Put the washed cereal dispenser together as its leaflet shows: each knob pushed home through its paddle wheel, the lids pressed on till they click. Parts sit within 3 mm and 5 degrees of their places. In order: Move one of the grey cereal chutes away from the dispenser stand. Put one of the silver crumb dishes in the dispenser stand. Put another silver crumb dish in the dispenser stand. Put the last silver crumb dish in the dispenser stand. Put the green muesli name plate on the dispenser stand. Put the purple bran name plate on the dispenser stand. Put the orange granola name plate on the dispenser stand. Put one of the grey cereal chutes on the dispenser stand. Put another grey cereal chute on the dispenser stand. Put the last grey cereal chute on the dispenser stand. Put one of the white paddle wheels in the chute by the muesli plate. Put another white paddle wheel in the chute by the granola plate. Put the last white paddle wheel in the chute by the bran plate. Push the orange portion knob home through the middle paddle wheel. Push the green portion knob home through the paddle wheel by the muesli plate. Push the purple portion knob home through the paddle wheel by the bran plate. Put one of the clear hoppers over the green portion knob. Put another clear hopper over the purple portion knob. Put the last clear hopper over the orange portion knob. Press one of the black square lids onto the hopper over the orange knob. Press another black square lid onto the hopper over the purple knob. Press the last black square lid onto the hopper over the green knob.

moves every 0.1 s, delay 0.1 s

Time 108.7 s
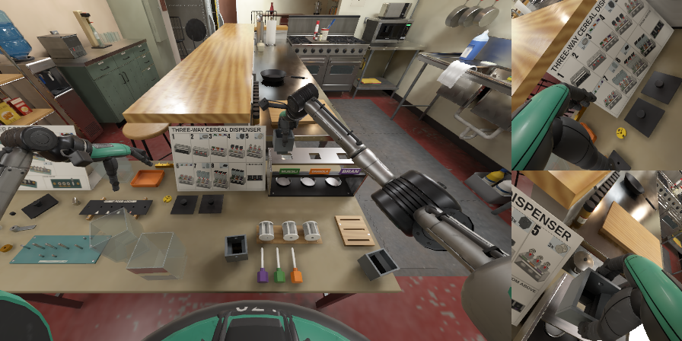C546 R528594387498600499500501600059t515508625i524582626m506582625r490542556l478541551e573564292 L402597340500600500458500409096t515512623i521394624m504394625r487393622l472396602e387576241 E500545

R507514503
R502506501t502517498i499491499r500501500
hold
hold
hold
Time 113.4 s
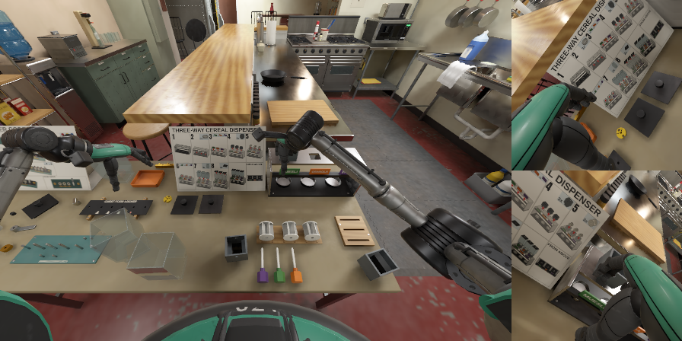C546 R520597353498600501497499600080t515500624i524594626m506594626r490540566l478539560e585576279 L402597340500600500458500409096t515512623i521394624m504394625r487393622l472396602e387577241 E500545

R474521457499498500500
R473523459499498500500
R472524460499498500500e493513490
R472525460499498500500
R472525461499498500500
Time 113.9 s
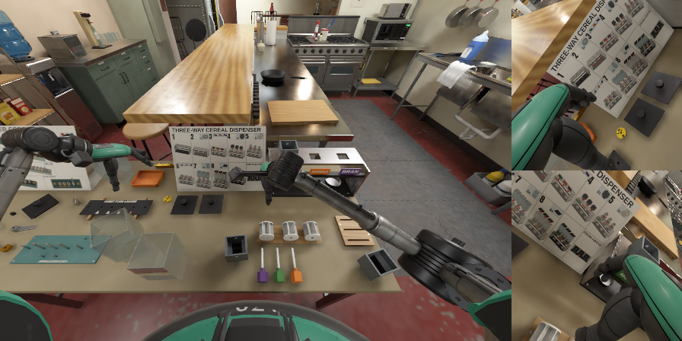C546 R506608332498600500494500600080t515500624i524594626m506594626r490540566l478539560e584583272 L402597340500600500458500409096t515512623i521394624m504394625r487393622l472396602e387576241 E500545

R472525461500498500500
R472525461500498500500
R473525461499498500500
R473525461499498500500
R475525464500498500500e486511490
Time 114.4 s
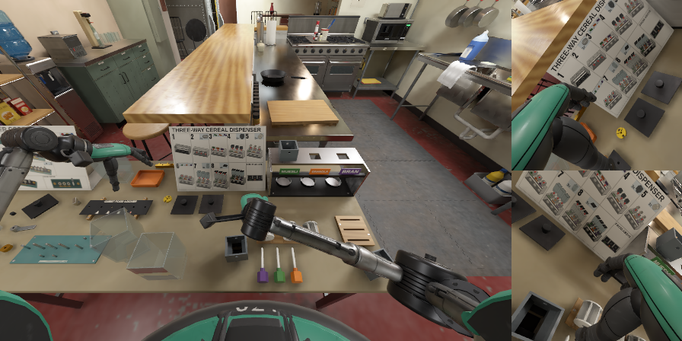C546 R492620312498600499491500600080t515500624i524594626m506594626r490540566l478539560e577591266 L402597340500600500458500409096t515512623i521394624m504394625r487393622l472396602e387576241 E500545

R481527473
R488527483500499500500
R495518493
R499507498
hold
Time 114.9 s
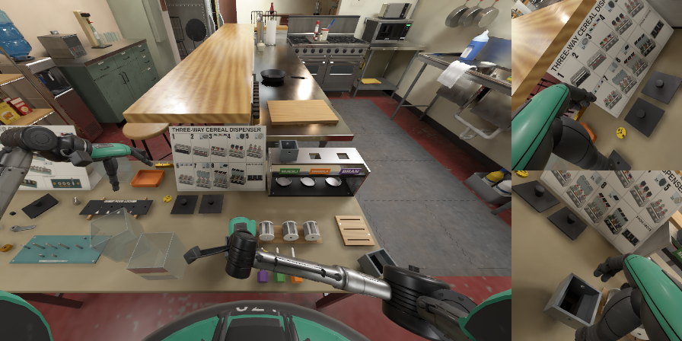C546 R485632302499600500489500599080t515500624i524594626m506594626r490540566l478539560e573595261 L402596340500600500458500409096t515512623i521394624m504394625r487393622l472396602e387576241 E500545

hold
R495504501
R491509502499500499500
R492516502
R497521501
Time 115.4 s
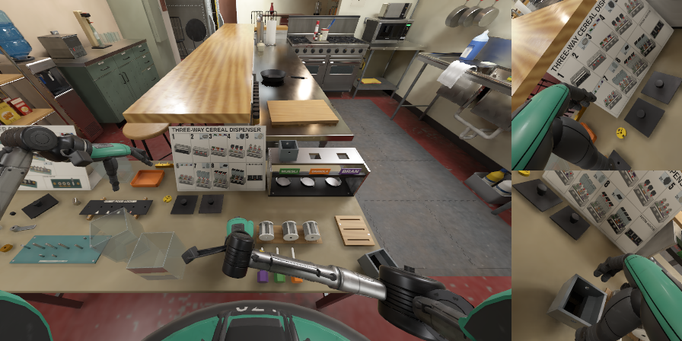C546 R483634302499600499489501599080t515500624i524594626m506594626r490540566l478539560e571596261 L402596340500600500458500409096t515512623i521394624m504394625r487393622l472396602e387576241 E500545

R500524500
R501523500
R500514500
R500505500
hold
